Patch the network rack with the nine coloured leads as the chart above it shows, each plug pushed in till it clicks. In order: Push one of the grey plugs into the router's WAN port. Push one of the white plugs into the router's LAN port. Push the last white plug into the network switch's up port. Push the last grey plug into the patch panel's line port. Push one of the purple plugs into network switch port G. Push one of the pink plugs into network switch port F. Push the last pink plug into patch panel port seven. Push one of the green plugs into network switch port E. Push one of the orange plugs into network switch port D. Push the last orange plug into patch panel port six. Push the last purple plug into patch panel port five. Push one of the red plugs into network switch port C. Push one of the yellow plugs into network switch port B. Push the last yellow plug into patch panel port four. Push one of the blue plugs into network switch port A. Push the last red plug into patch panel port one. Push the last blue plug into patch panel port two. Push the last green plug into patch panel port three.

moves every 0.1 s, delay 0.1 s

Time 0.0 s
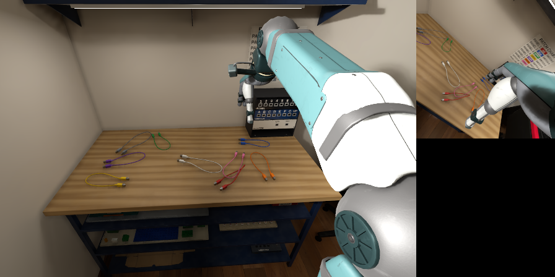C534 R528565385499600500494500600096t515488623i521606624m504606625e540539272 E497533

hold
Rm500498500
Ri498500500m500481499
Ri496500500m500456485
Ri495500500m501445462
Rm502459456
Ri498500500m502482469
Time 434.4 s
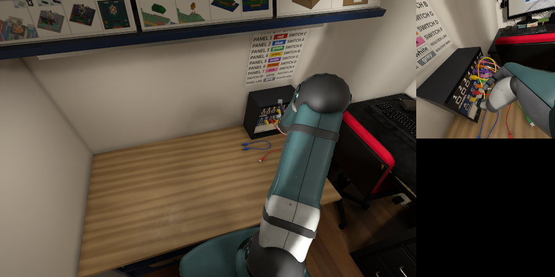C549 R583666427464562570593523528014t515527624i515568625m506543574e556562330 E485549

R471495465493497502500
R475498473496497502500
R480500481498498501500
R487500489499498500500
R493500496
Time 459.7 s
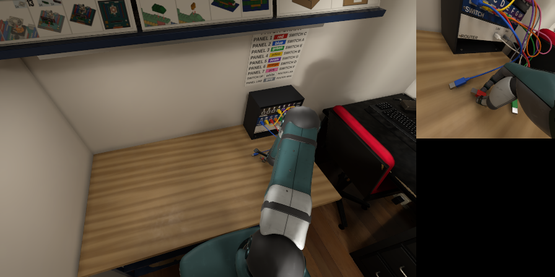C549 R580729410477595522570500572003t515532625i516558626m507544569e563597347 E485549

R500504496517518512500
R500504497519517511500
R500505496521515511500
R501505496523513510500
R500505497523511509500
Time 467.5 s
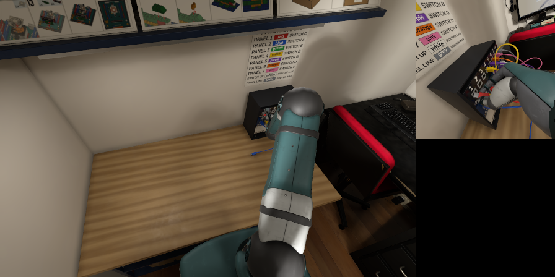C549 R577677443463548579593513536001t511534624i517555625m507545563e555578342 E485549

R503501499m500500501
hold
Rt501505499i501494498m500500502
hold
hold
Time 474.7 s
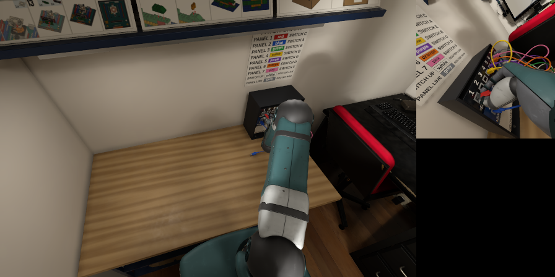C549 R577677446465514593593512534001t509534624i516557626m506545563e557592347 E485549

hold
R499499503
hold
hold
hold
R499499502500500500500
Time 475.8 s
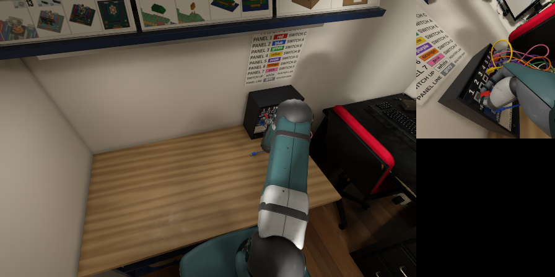C549 R576677446464515592593512534001t510534624i516557626m506545563e556591347 E485549

R495500501
R495500501
R495500501
R495500502
R495500503
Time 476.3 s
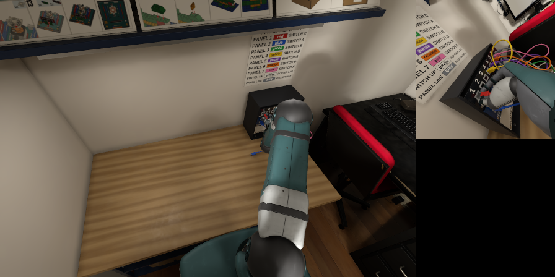C549 R576677445464514592593512535002t511534624i516557626m506545563e556591347 E485549

R494500504
hold
R494500504
R494500504500499499500
hold
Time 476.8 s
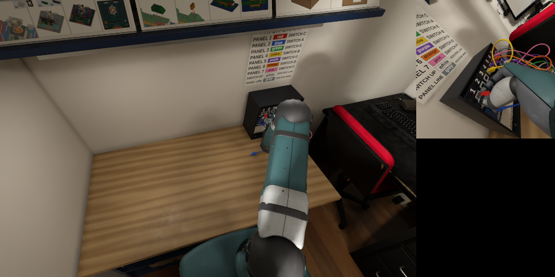C549 R575677446464514592593512535002t511535624i516558626m506545563e555592348 E485549

hold
hold
hold
hold
hold
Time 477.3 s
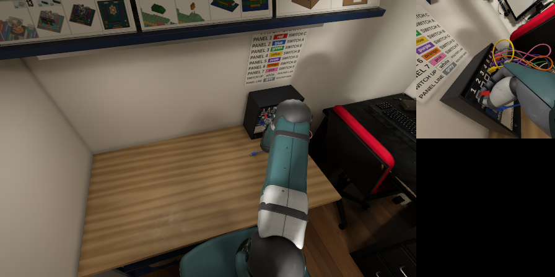C549 R575677446464514592593511535002t512535624i516558626m506545563e555592348 E485549

hold
Rt505517494i504479492
Rt506527489i506469486m500500501
R494499502t507533484i506463480
R494498503500499500500
R493499503t507533484m500500499
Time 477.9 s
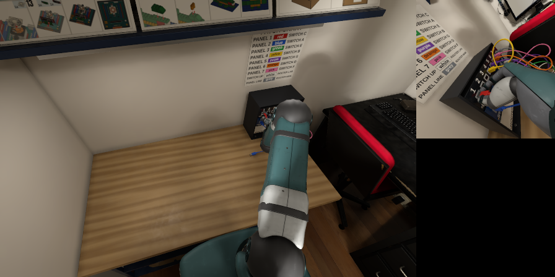C549 R575677446464514592593511535001t512536624i517558626m506545563e555592348 E485549

R493500504
R492500506i507462479
R491500507
R491500508
R491500508
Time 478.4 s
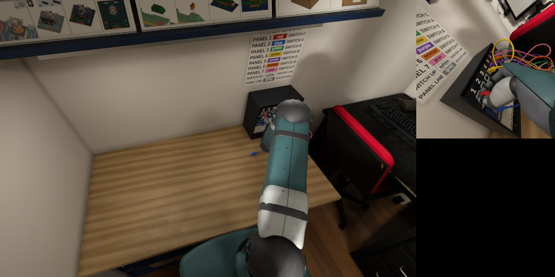C549 R575677447464514592593512535001t511536624i516557626m506545562e555592348 E485549

R491500509
R490500509
R493500506
R495500503
R496500502
hold
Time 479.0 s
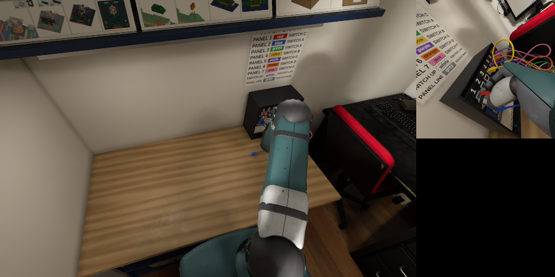C549 R576677446464514592593511535001t511535624i516557626m506545562e556592348 E485549

hold
R497500502500500500500t508534485i507465481
R498500501t507527489i506470485m500500502
R498500501t505510497i502489495m500498506
Rt504495500i500506499m500499507
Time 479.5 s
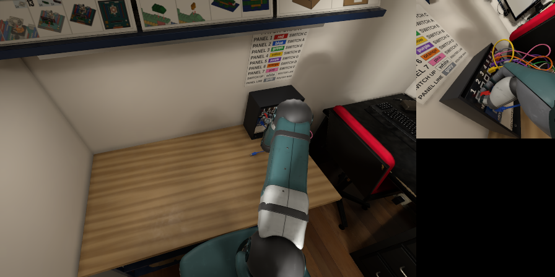C549 R576677446464514592593512534001t511535624i516557626m506545563e556592347 E485549

R499500500t504492500i499510499m500499509
Rt504491500i499510499m500500507
R500501499500500499500m500499505
R500501498499500497500t500498500i499502500m500500502
R500501497497499495500
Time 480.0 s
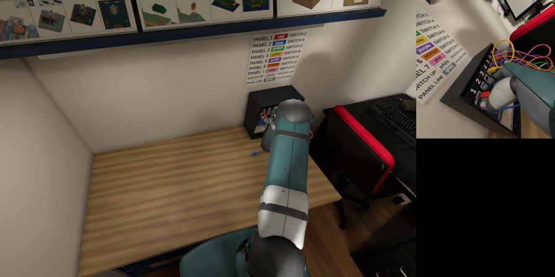C549 R576677446464515592593511534014t516526624i515567625m506543574e556592347 E485549

R500501495496499493500
R501501495496499492500t500501500i500499500
R501500495497499493500
R500500497498499496500
R500500499
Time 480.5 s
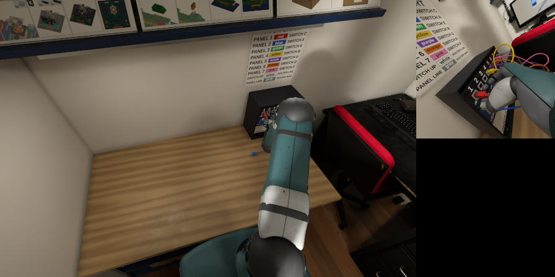C549 R577678444465525590593501536014t515526624i515567625m506543575e557589347 E485549

hold
hold
hold
hold
hold
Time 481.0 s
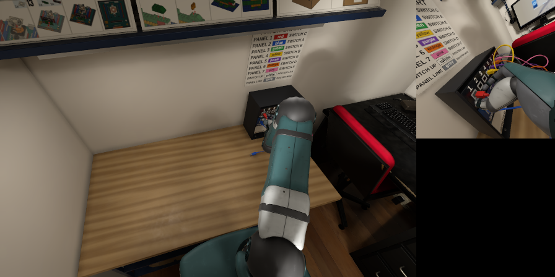C549 R577678443465526590593501536013t515527624i515567625m506543575e557589346 E485549

hold
hold
hold
hold
hold
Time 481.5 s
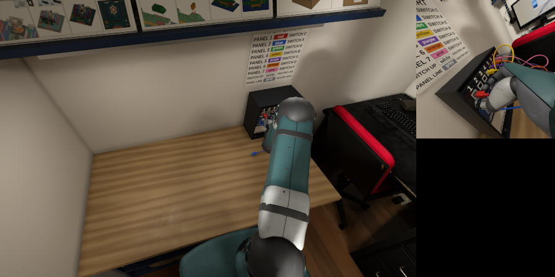C549 R577678443465526590593501536013t515527624i515567625m506543575e557589346 E485549

hold
hold
hold
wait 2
Rt500504500i500496500
hold
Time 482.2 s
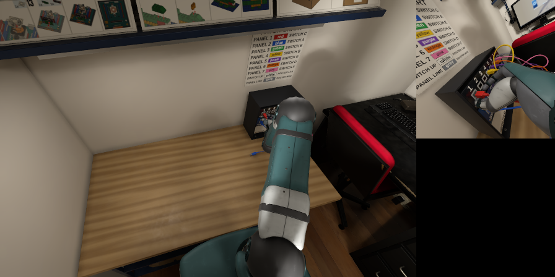C549 R577678443465526590593501536013t515527624i515567625m506543575e557589346 E485549

R500500499i500496500
Rt499503500i500496500
Rt499503500i500496500
Rt500503500i501496500
Rt500503500i500496500
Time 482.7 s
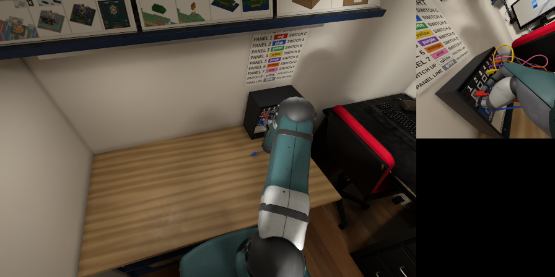C549 R577678443465526590593501536005t515532624i515561625m506543575e557589346 E485549

Rt500499500i500495500
Rt501504499i501495499m500500499
Rt501511497i502491496m500500497
Rt502518495i503484494
Rm500500497
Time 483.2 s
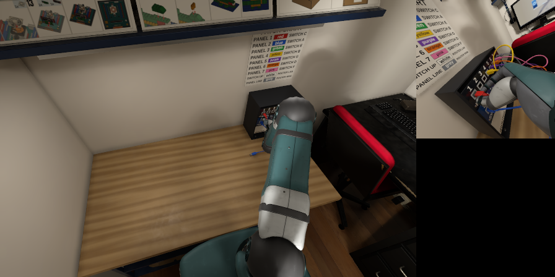C549 R577678443465526590593501536003t515533624i516558625m506543574e557589346 E485549

Rm500500497
Rm500500497
Ri502484494m500500497
R499499501t502523491i504477490m500500497
R498499502t504533485i506468483m500500497
R498499503t504533484i507467482m500500497
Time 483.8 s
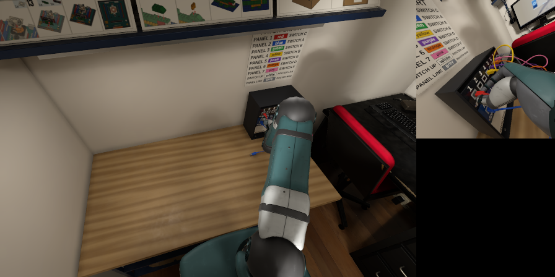C549 R576678443465526590593501536001t515535624i516558625m506544568e557589346 E485549

Rt504533484m500500497
Rm500500497
R497500503m500501498
R496500505500499499500
R496500506
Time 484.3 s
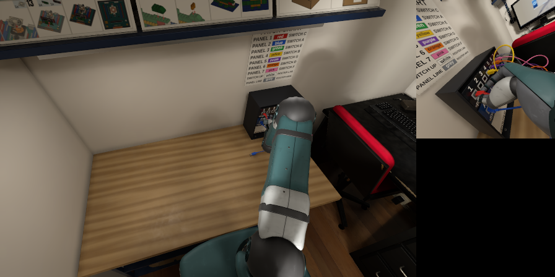C549 R576678444465526590593501536000t515536624i516558625m507544564e556589347 E485549

R495500508500499500500
R494500509
R493500510
R492500511
R492501511500498499500
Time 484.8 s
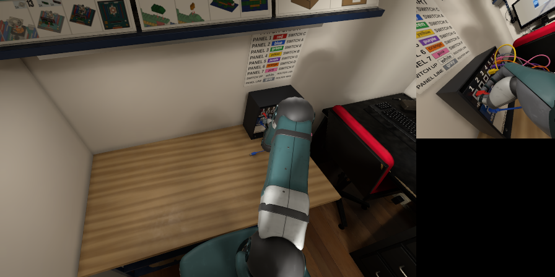C549 R575678445464526590593501537000t514536624i516558626m507545563e555589347 E485549

R492501509
R493501508500499500500
R496501504
R498501502500500500500
R498501503
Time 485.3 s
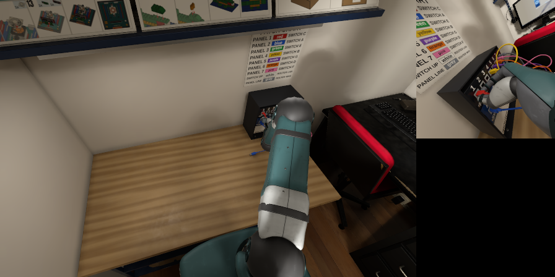C549 R575677446464526590593500537000t514536624i516559626m507545563e555589347 E485549

R498501503
hold
hold
R500501501500500500500 B500500500
hold
hold
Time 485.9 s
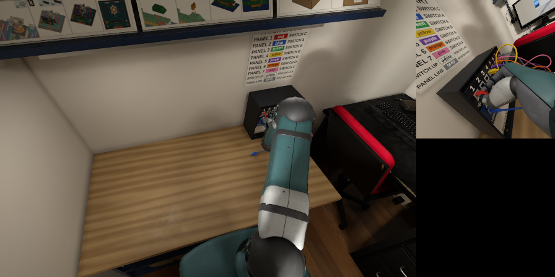C549 R576677445465526590593500537001t515536624i516558625m507545563e556589347 E485549

hold
R500500500
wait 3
Rt504532485m500500499
Rt503523490i505475488m500500502
Rt501505498i501494497m500499506
Rt500493500i499507500m500500507
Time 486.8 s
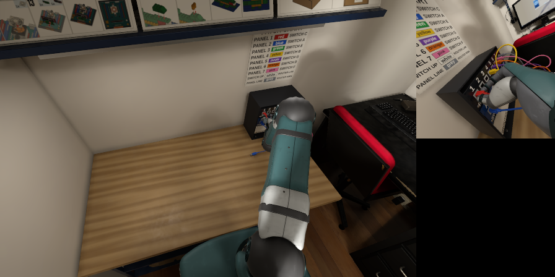C549 R576677445465526590593500536001t515536624i516558625m507545563e557589346 E485549

Rt500491500i499509500m500499504
Rt500491500i499510500m500500503
Rt500495500i500505500m499500504
R499500501t500499500i500501500m499500504
R498499500m499500505
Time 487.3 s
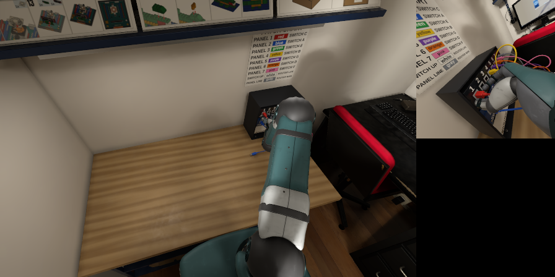C549 R576677445465526590593500536015t515526624i515568625m506544571e556589346 E485549

R495492493m500500505
R491485484498499501500i500499500
R484481471493499502500m500500501
R476482458489498502500m500500499
R472487452486497501500m500500498
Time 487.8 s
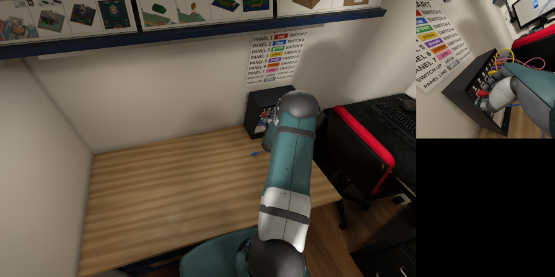C549 R572672437464530588593504537014t515526624i515567625m506544577e554579342 E485549

R472494454483495498500
R480506465481491489500m500500499
R489517478481487480500m500500499
R496524490482484476500
R501526499483482475500
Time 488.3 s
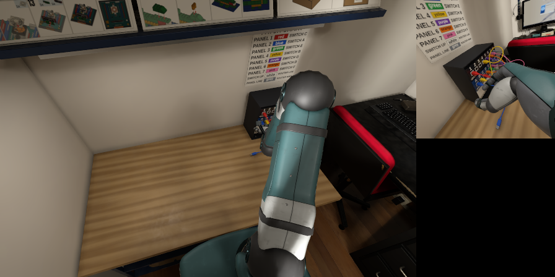C549 R562673416461561569588502547014t515526624i515567625m506544575e550562332 E485549

R504528503484481475500
R506529505486480475500
R507530507487480476500
R507530507487479477500
R507530506487478477500
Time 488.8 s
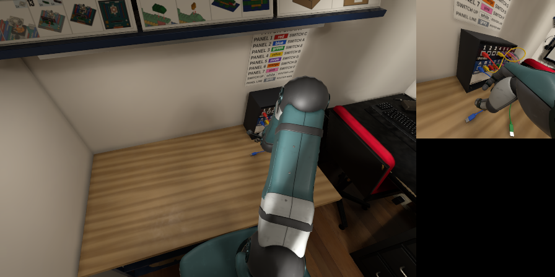C549 R565690416479591536561484577014t515526624i515567625m506544574e551569337 E485549

R507530506488477477500
R506531506488477478500
R506530506488477479500
R506528506489478481500
R505525505491480484500
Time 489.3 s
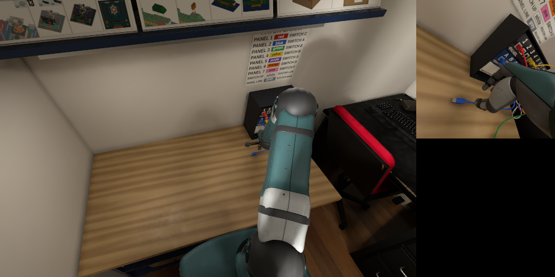C549 R570708418510599510516488598014t515526624i515567625m506544574e553581344 E485549

R503519503493484487500
R502514502495488491500
R501507501497494495500
hold
R500500499500500500500
